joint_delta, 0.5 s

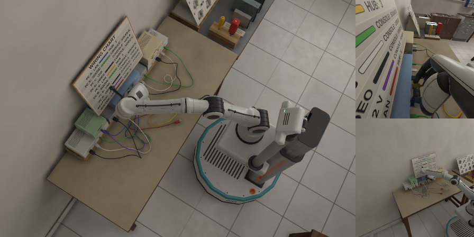R joints -34 45 47 -82 123 106, 728 239 121, 45 -6 -89, -28 -96 -8, 1, tips 16 51 152, 26 83 159, 10 64 89, -14 61 80, -31 59 72. Torso joints 375. Base. Camera 185 833 1973, 13 -31 -94, -85 -52 6

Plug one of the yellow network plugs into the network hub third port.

R499386705608292609513t509489503i499506498m499498515r500497512l502496509 B500500500
